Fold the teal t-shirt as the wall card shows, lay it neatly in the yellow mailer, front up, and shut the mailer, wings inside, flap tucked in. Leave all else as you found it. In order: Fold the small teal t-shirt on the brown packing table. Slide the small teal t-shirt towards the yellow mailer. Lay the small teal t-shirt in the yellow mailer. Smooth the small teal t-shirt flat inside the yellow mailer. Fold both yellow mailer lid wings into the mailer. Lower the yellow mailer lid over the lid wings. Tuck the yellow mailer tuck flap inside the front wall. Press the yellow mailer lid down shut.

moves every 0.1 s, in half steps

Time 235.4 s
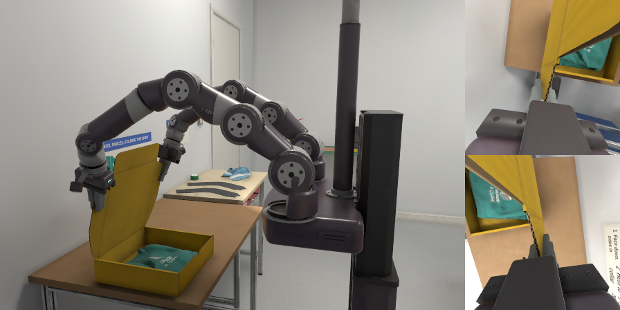C509 R428580583468591474407475528006e504496572 L403580496488591540593524472007e471495464

hold
hold
R502498500
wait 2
R504498498500502502500 L502498498502496504500
R506498498498504504500 L504498496502494504500
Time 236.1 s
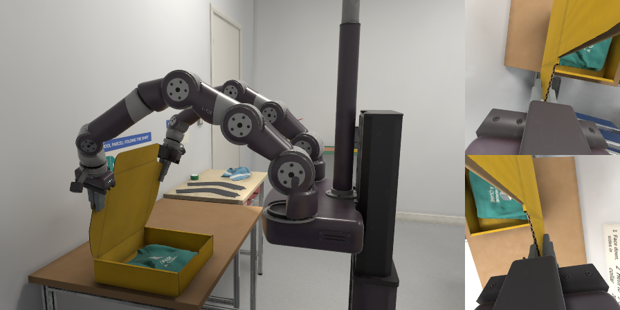C509 R428580583468591474407475528006e504495572 L403580496487591540593525473006e472495464

R510498496498508504500 L508498496502490504500
R512500496498512504500 L510500496504488504500
R516502496496514506500 L512502496506486506500
R516504496496516506500 L516502496506482506500
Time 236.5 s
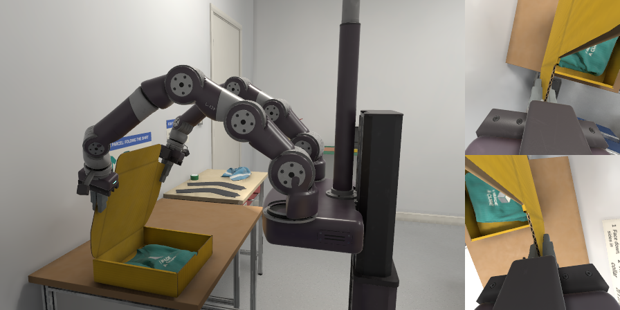C509 R430580582462589476411472536006e506492571 L405580495481589541594528482006e474492463

R518502494494518506500 L518502496508480504500
R518502494494520508500 L518502496508480504500
R518504494494520508500 L518504496508480504500
R518504494494520508500 L518504496508478504500
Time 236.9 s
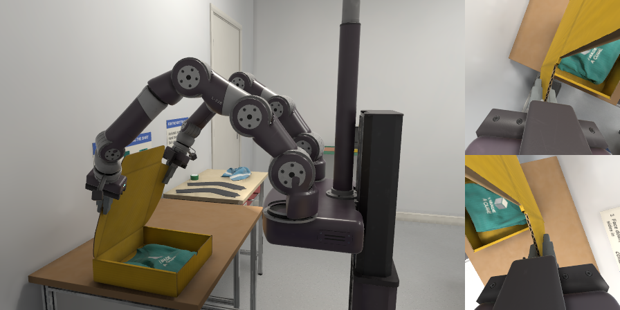C509 R433582581454586479419468549006e510489570 L408582495472586543595532497006e478488462

R518504494494520508500 L518504496510478504500
R516504494494522508500 L518504496510478504500
R516504492492522506500 L516504498508478502500
R514504494492522506500 L516504498508478500500
